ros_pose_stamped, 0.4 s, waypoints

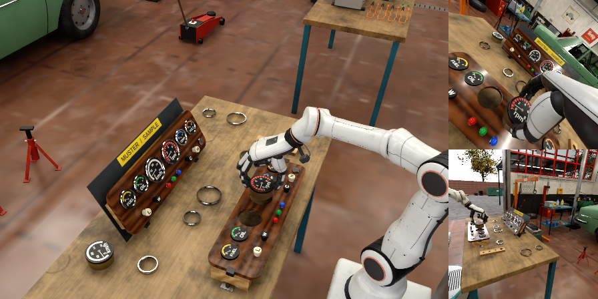R 489 -143 130, 1 0 -100, 98 19 1, 75, tips 21 17 177, 34 112 178, 9 115 178, -15 60 80, -31 59 73. Base. Camera 210 890 1114, 29 -72 -62, -92 -40 3
pose: {position: {x: 0.4888, y: -0.1428, z: 0.1302}, orientation: {x: 0.637, y: 0.771, z: 0.004, w: 0.003}}
gripper: {position: 0.0755}
thumb: {thumb_x: 0.0215, thumb_y: 0.0167, thumb_z: 0.1766}
index: {index_x: 0.0343, index_y: 0.1121, index_z: 0.1780}
middle: {middle_x: 0.0092, middle_y: 0.1149, middle_z: 0.1778}
ring: {ring_x: -0.0146, ring_y: 0.0602, ring_z: 0.0798}
little: {little_x: -0.0311, little_y: 0.0591, little_z: 0.0725}
base: {forward: 0.0000, left: 0.0000, turn_left: 0.000}

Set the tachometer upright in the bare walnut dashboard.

pose: {position: {x: 0.4861, y: -0.1451, z: 0.1180}, orientation: {x: 0.636, y: 0.772, z: -0.003, w: -0.002}}
gripper: {position: 0.0609}
thumb: {thumb_x: 0.0235, thumb_y: 0.0544, thumb_z: 0.1696}
index: {index_x: 0.0321, index_y: 0.0924, index_z: 0.1750}
middle: {middle_x: 0.0089, middle_y: 0.0952, middle_z: 0.1736}
ring: {ring_x: -0.0149, ring_y: 0.0607, ring_z: 0.0796}
little: {little_x: -0.0304, little_y: 0.0591, little_z: 0.0725}
base: {forward: 0.0000, left: 0.0002, turn_left: 0.000}
